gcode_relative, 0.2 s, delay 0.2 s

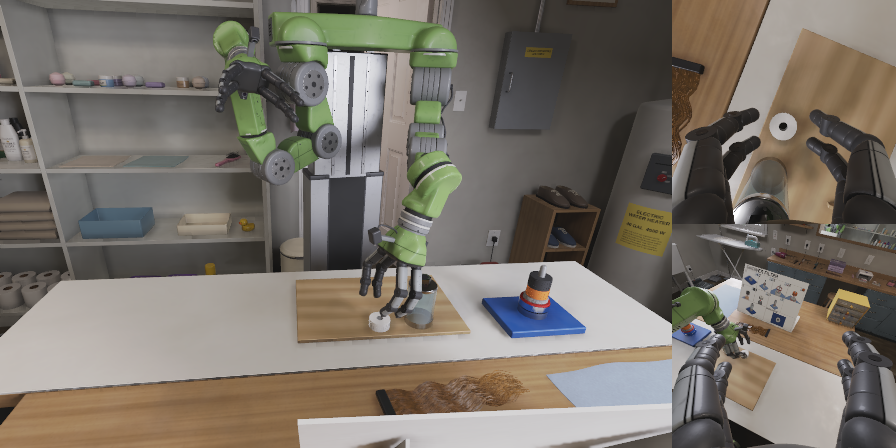R 378 -345 411, 89 11 -45, 19 -97 15, 126, tips 18 -74 147, 18 74 147, -18 74 147, -18 -74 147. L 580 -156 67, 6 -36 -93, -99 -17 1, 55, tips 18 36 146, 18 -36 146, -18 -36 146, -18 36 146. Base. Camera 1125 -434 468, -88 29 -38, 30 95 3

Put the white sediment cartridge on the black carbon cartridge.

T2 G91 G1 X1.0 Y-3.8 Z-10.3 A0.4 B-0.2 C-0.6 S55.7
